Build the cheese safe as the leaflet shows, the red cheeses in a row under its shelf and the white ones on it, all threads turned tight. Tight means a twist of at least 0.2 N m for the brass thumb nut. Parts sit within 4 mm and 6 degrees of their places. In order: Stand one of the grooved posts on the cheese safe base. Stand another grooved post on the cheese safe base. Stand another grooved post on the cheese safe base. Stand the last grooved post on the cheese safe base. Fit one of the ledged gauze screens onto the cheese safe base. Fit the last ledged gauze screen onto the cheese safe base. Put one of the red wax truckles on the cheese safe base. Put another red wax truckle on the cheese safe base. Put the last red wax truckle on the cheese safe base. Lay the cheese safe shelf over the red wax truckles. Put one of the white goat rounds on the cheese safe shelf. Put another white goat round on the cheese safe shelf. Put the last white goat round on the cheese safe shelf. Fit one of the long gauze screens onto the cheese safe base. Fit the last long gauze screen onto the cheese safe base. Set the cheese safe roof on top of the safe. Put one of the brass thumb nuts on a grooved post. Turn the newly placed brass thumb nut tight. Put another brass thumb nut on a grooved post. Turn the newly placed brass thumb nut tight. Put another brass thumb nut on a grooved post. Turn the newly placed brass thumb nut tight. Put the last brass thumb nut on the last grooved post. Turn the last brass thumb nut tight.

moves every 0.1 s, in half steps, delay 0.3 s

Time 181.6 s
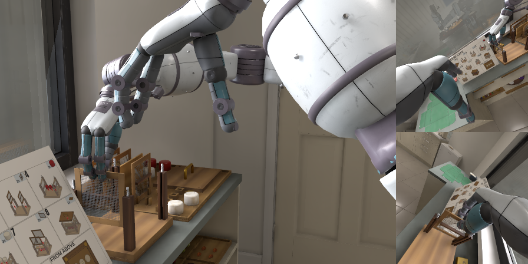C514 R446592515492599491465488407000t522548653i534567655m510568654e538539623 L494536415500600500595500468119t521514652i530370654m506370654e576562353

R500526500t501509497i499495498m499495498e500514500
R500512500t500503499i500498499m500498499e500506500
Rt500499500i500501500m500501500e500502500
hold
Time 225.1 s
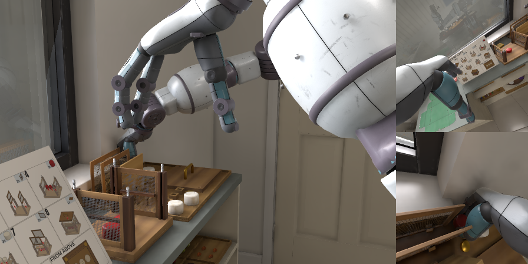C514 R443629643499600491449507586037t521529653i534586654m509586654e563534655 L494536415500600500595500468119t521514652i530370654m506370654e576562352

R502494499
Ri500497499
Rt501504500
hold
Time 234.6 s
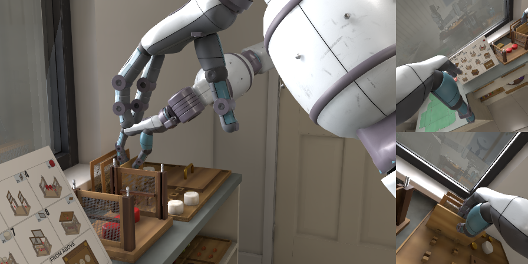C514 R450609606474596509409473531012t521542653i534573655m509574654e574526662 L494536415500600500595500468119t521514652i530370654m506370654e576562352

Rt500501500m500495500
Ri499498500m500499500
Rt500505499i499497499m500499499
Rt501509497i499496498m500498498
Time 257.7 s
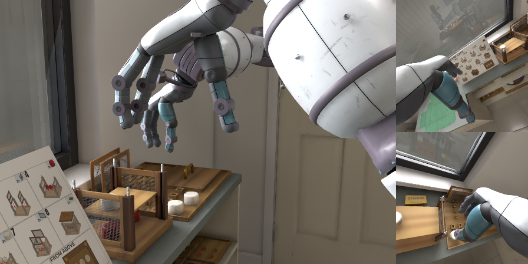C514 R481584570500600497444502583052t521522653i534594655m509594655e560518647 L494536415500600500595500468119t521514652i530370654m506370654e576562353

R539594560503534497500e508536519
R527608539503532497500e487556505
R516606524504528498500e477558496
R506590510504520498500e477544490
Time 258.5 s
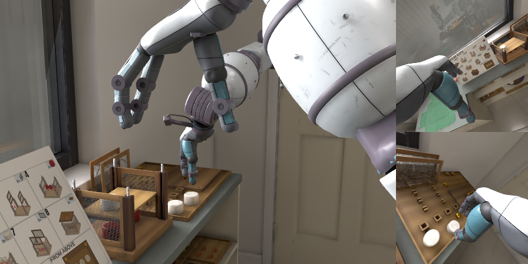C514 R496616592501600500486500599052t521522653i534594655m509594655e563527653 L494536415500600500595500468119t521514652i530370654m506370654e576562353

R500500500
hold
hold
R503516501
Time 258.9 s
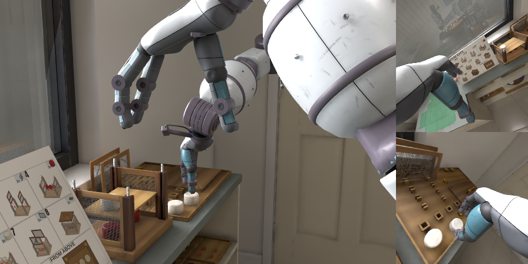C514 R496621592501600500489500599052t521522653i534594655m509594655e561530652 L494536415500600500595500468119t521514652i530370654m506370654e576562353

R503534503
R503544503
R501540502e494518496
R500526500
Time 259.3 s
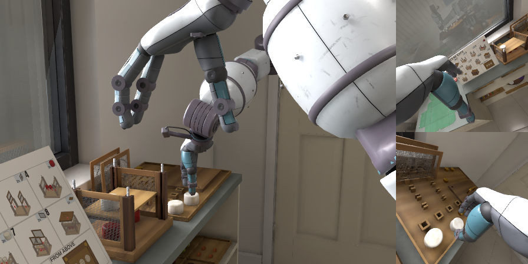C514 R497624592501600500489500599052t521522653i534594655m509594655e561532652 L494536415500600500595500468119t521514652i530370654m506370654e576562353

hold
hold
Rt500502500i500498500m500498500
Rt500505500i500494500m500495500
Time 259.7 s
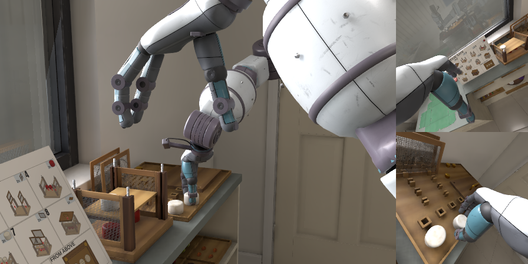C514 R497630592501600500489500599052t521522653i534594655m509594655e560534652 L494536415500600500595500468119t521514652i530370654m506370654e577562353

Rm500495500
Rt500504500i500494500m500495500
Rt500504500i500494500m500495500
Rt500504500i500494500m500495500
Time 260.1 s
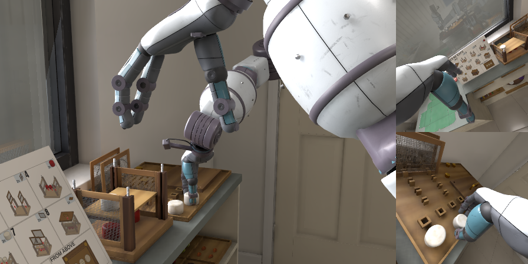C514 R497630592501600500489500599046t521525653i534590655m509591655e560535652 L494536415500600500595500468119t521514652i530370654m506370654e577562353

Rt500504500i500498500m500495500
Rt500499500m500494500
Rt500503499i499497499m500499499
Rt501506499i499495499m500499499
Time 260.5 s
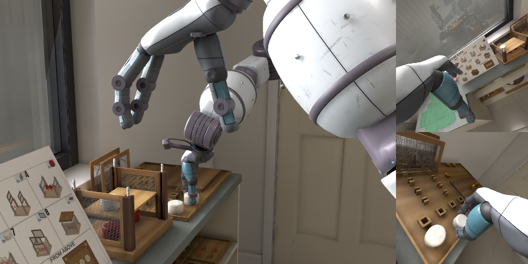C514 R497630592501600500489500599037t521527654i534585655m509585655e560535652 L494536415500600500595500468119t521514652i530370654m506370654e577562353

Rt500506499i500497499m500500499
R500494500
R500486500
R500478500
R500474500
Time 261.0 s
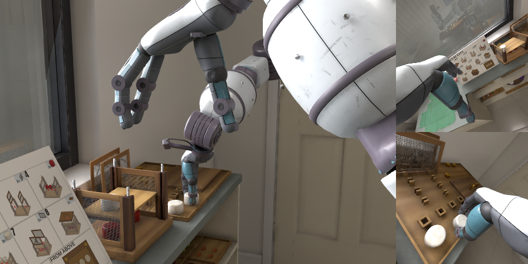C514 R497630592501600500489500599036t521527653i534584655m509585655e560535652 L494536415500600500595500468119t521514652i530370654m506370654e577562353

R500482500
R499492498
hold
Rt501505500i499497500
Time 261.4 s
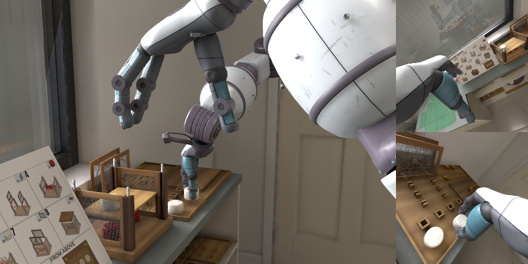C514 R497625592501600500489500599036t521527653i534584654m509585655e561533652 L494536415500600500595500468119t521514652i530370654m506370654e577562353

hold
Rt501505499
R501494502m500498499
R500474500502496499500
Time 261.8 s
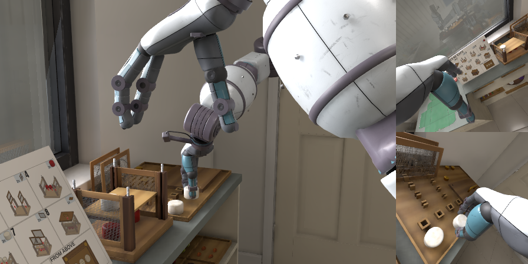C514 R497625592501600500489500599036t521528653i534584655m509585655e561533652 L494536415500600500595500468119t521514652i530370654m506370654e577562353

R499446498502490499500e510460503
R495416493500480500500e518444508
R490394487500470500500e524438505
R480384472502464499500e519432499
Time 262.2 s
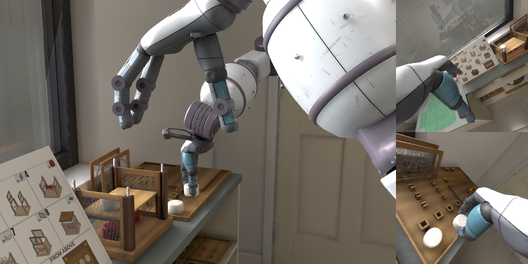C514 R496619592501600501486499599036t521528653i534584655m509585654e562529652 L494536415500600500595500468119t521514652i530370654m506370654e576562353

R469394456502460499500e504442483
R450408436502456499500e487450469
R435426419503454501500e474456459
R428456408503452501500e459478448
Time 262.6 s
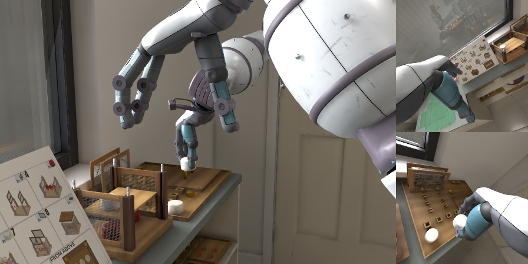C514 R494599588501600502465498594036t521528653i534584655m509585654e566518653 L495536415500600500595500468119t521514652i530370654m506370654e576562353

R423474402503452501500e454490445
R422494400501452502500e451502442
R423502400499454503500e454506445
R423514402499456503500e450518441
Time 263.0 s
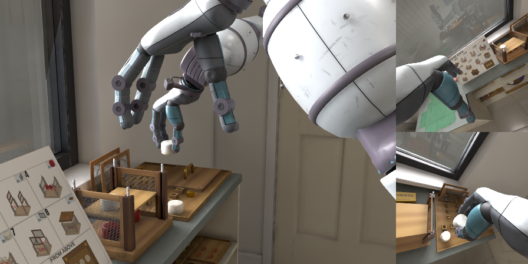C514 R478585568501600505432497573036t521528653i534584655m509585654e558509641 L494536415500600500595500468119t521514652i530370654m506370654e576562353

R424526404502460504500e449526439
R434548417500464504500e455536447
R448566435499472503500e463546461
R470570465499482503500e474546478
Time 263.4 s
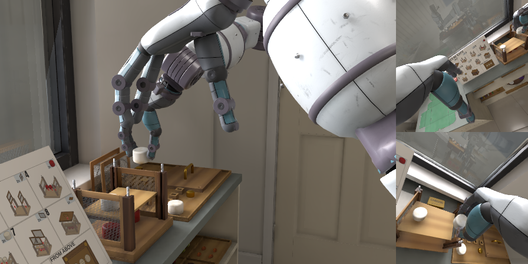C514 R463586549499600506414497550036t521528653i534584655m509585654e550510631 L494536415500600499595500468119t521514652i530370654m506370654e576562353

R491562489e487536495
R500538500e498520505
R503518501
R500502500498500501500
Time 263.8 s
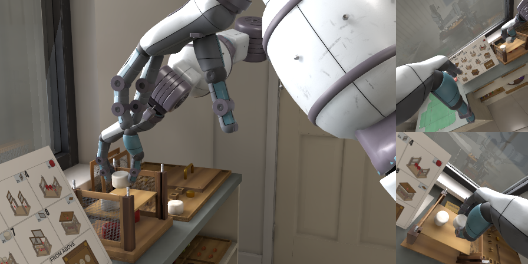C514 R454600538497600506406495534036t521528653i534584655m509585654e541519621 L494536415500600500595500468119t521514652i530370654m506370654e576562353

hold
hold
hold
R498514501499500503500 L500500500
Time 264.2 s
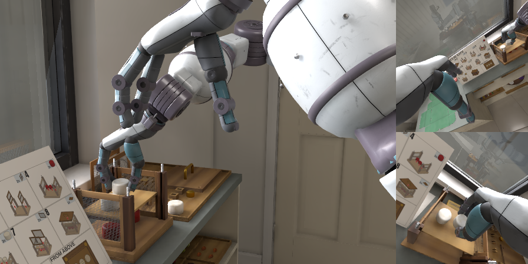C514 R454602538497600505406495534036t521528653i534584655m509585654e541521622 L494536415500600500595500468119t521514652i530370654m506370654e576562353

R498526501
R501528502
R500520500t501504500i500497499
R500510500t500501500i500499500m500499500
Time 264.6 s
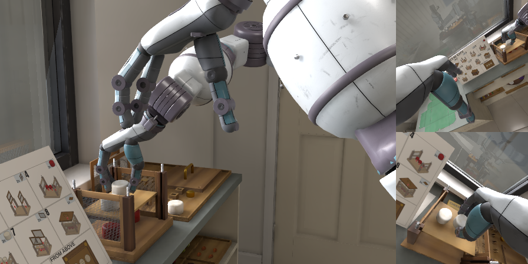C514 R454605538496600505406495534036t521528653i534584655m509585654e541523622 L494536415500600500595500468119t521514652i530370654m506370654e576562353

Rt500499500i500501500m500501500
hold
Rt500499500i500501500m500501500
Rt500499500i500501500m500501500
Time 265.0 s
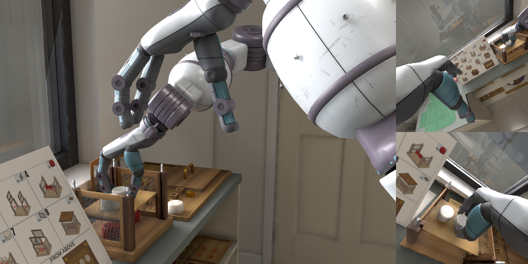C514 R454607538496600505406494534037t521527653i534585655m509585654e540525622 L494536415500600500595500468119t521514652i530370654m506370654e576562353

Rt500497500i500504500m500504500
Rt500493500i500508500m500508500
Rt500494500i500508500
Rt500497500
Rt500501500
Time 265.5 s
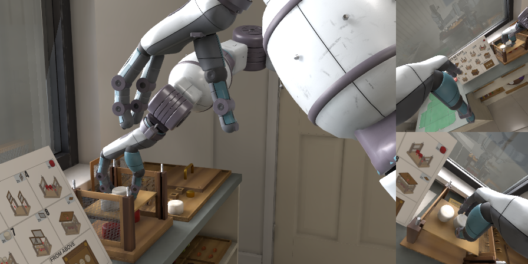C514 R454608538496600505406494534041t521526653i534587655m509587654e540525622 L494536415500600500595500468119t521514652i530370654m506370654e576562353

hold
hold
hold
R500480500e504484498
R500460500e507474501
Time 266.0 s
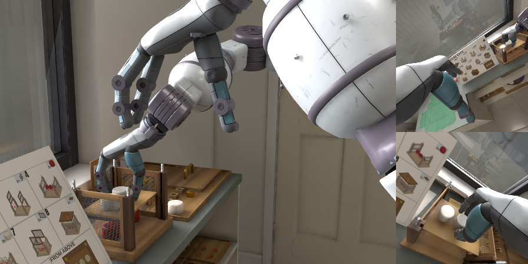C514 R454608538496600505406494534052t521522653i534595655m509594654e540525622 L494536415500600500595500468119t521514652i530370654m506370654e576562353

R503440501498504501500e508464499
R509438505499510498500
R518422523500520500500
R538424545499530498500e526456522
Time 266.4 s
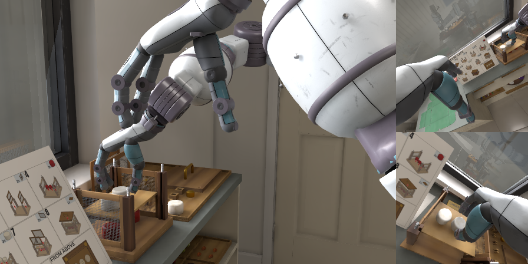C514 R454602538496600504406494534052t521522653i534595655m509594654e541521622 L494536415500600500595500468119t521514652i530370654m506370654e576562353

R556438568499536498500e537456537
R568462582498542496500e540468546
R576488590498546496500e540484551
R576508590498548496500e537496550
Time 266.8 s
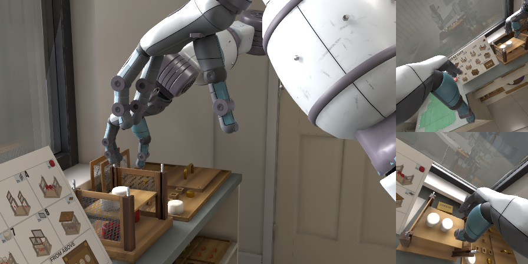C514 R459586544496600504414495550052t521522653i534595655m509594654e545513625 L494536415500600500595500468119t521514652i530370654m506370654e576562353

R569538584498550496500e528510543
R561564575498550496500
R547590557498548496500
R532606541499546498500e486556508
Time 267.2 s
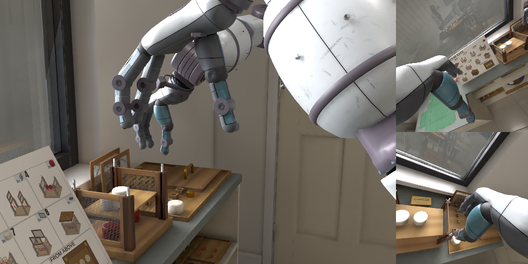C514 R477586565499600502438497579052t521522653i534595655m509594654e555510638 L494536415500600500595500468119t521514652i530370654m506370654e576563353

R519612527501540497500e476560495
R510606513501534497500e473560487
R506590504499524498500e478552488
R503562501500516500500
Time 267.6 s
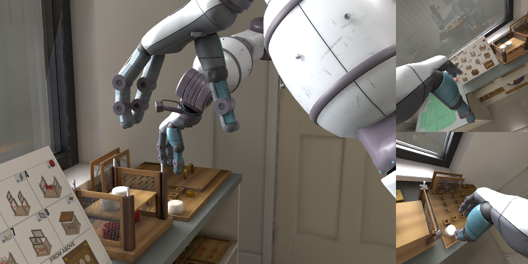C514 R485606575500600501467499595052t521522653i534595655m509594654e553521641 L494536415500600500595500468119t521514652i530370654m506370654e576562353

R501532502500508500500
R503514501
hold
hold
